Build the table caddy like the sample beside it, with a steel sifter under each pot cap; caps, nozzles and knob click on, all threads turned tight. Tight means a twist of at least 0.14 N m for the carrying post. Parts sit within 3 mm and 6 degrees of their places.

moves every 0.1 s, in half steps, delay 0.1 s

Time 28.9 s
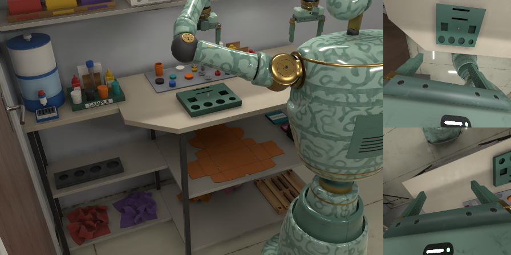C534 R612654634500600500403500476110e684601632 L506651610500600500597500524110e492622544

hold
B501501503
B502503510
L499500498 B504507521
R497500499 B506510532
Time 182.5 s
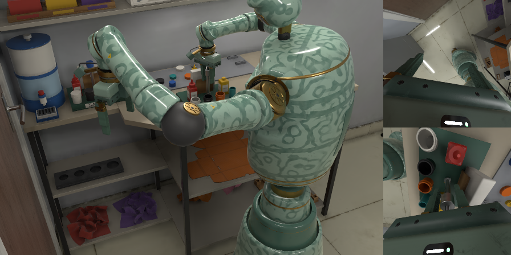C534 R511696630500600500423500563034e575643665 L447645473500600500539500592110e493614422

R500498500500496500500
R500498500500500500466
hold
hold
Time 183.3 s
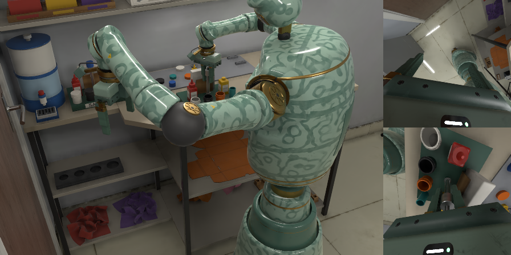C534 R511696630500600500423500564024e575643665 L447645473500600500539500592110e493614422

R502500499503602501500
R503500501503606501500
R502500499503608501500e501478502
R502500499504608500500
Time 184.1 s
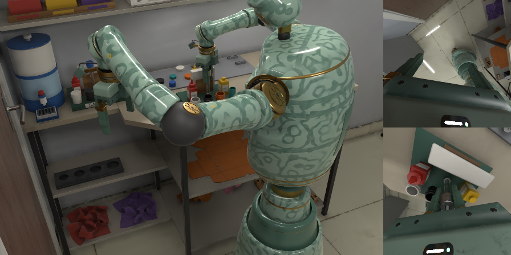C534 R511696630500600498560502580024e576637665 L447645473500600500539500592110e493614422

R503498498506606499500
R503498498506606499500
R502498496505608497500
R502498496505608497500
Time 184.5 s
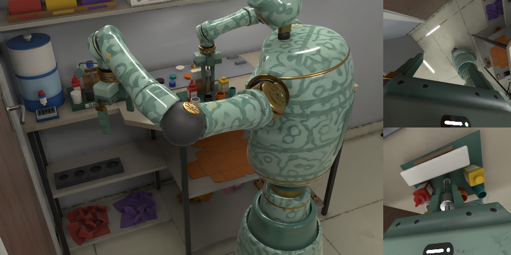C534 R511696631499600499599501515024e576635665 L447645473500600500539500592110e493614422

R502498496505606497500e488474496
R501498497505606497500
R500498496503608498500
R500498496503608498500
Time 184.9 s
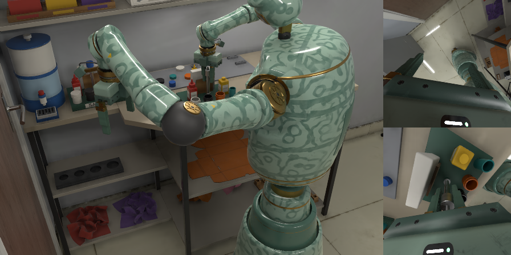C534 R511696631499600500581501441024e575631665 L447645473500600500539500592110e493614422

R500498496502606499500
R498498497503606498500
R498498497503608498500
R499498498504608500500
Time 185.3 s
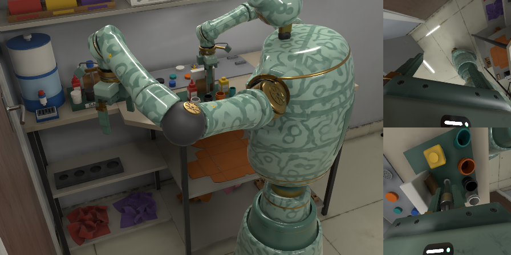C534 R512696630500600500517500401024e575628664 L447645473500600500539500592110e493614422

R497498499504608500500
R497498499504608500500
R497498499504608500500e490474495
R498498501506608499500
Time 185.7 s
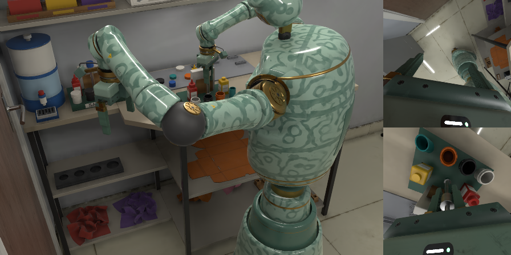C534 R511696630500600499442499418024e574625664 L447645473500600500539500592110e493614422

R498498501506606499500
R499498503505608497500
R501498502505608497500
R501498502505600497500
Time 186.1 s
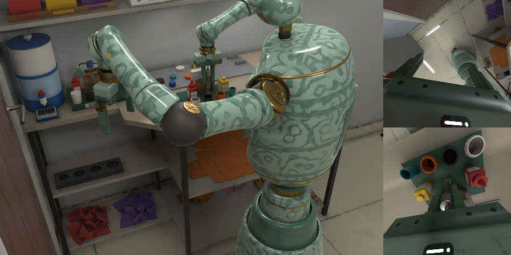C534 R511696630499600499402499483024e574620663 L447645473500600500539500592110e493614422

R501498502502564496500
hold
R503496501501504497500
hold
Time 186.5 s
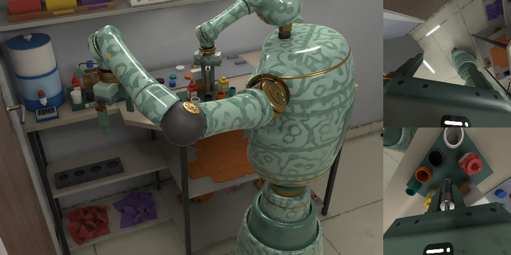C534 R511696630499600500402499521024e573618662 L447645473500600500539500592110e493614422

hold
R503496501501498497510
hold
hold
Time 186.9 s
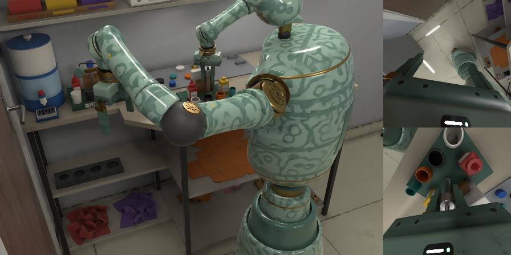C534 R511696630499600500402499521034e573618662 L447645473500600500539500592110e493614422

hold
R500500500502492499500
R500500500499456498500
R500500500497418499500
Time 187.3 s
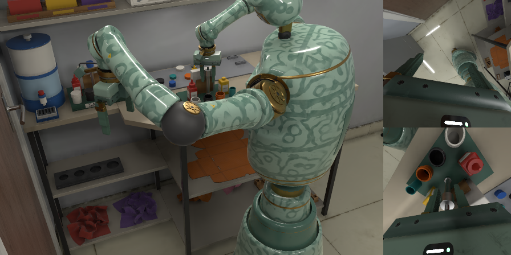C534 R511696630500600500401500515034e572617662 L447645473500600500539500592110e493614422

R502500499497398499500
R503500501497394499500
R500500500497392499500
R500500500497392499500
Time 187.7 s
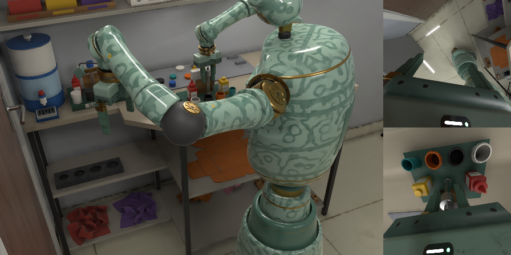C534 R511696630500600500416500445034e573621663 L447645473500600500539500592110e493614422

R500498500498392501500e505512504
R502498499497392499500
R502500499497392499500
R500500500497394499500
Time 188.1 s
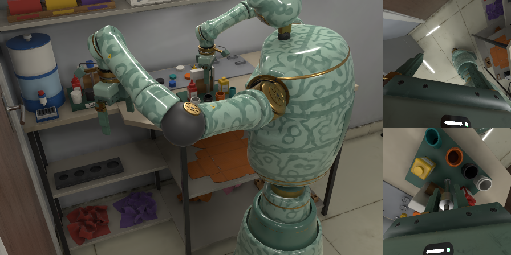C534 R511696630500600500479500402034e574625664 L447645473500600500539500592110e493614422

R500500500497392499500
R500498500497392499500
R502500499497394499500
R502500499497394499500
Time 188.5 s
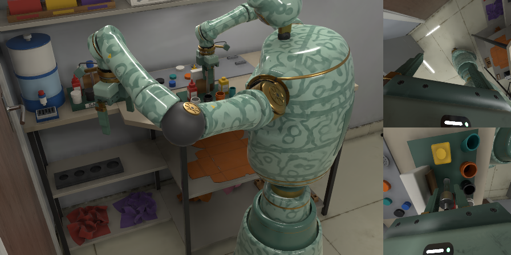C534 R511696630500600500554500416034e574629664 L447645473500600500539500592110e493614422

R500500500497394499500e504510502
R501500502497392499500
R500498500497392499500
R502500499497392499500
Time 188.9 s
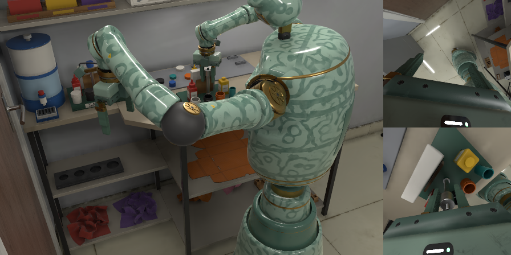C534 R511696630501600500597499478034e575631665 L447645473500600500539500592110e493614422

R502500499498392501500
R500500500498392501500
R500498500497392499500
R500498500497392499500
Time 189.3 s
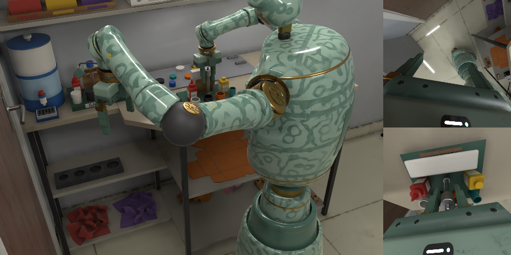C534 R511696630500600500585500553034e575635665 L447645473500600500539500592110e493614422

R502500499497394499500e500508500
R502500499497394499500
R500498500497394499500
R500498500497392499500
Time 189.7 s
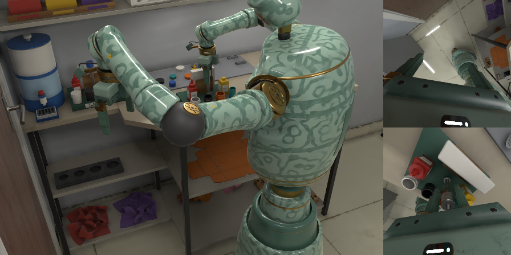C534 R511696630500600500523500597034e575638665 L447645473500600500539500592110e493614422

R500500500497392499500
R502500499497392499500
R502500499497394499500
R500500500497400499500
